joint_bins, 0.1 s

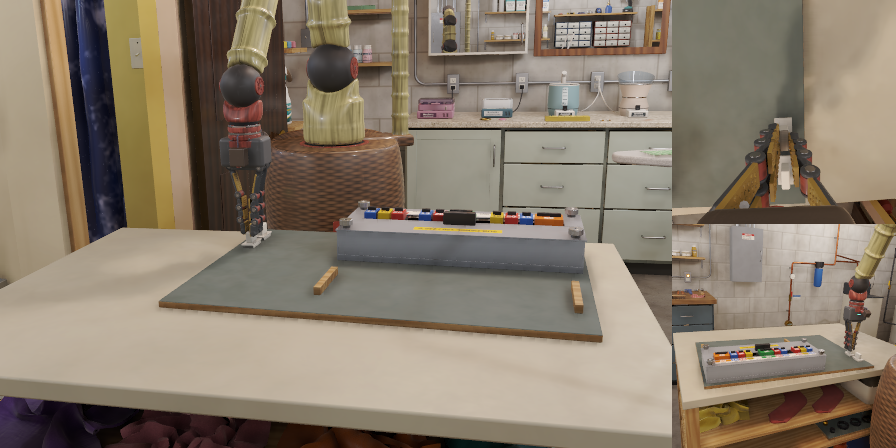R joints 29 8 46 95 0 31 -6, 460 -232 57, 0 0 -100, -39 -92 0, 11. Torso joints 277. Camera 1852 -234 410, -96 12 -25, 13 99 -3

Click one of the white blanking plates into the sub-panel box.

128 126 127 129 128 131 128 0 128
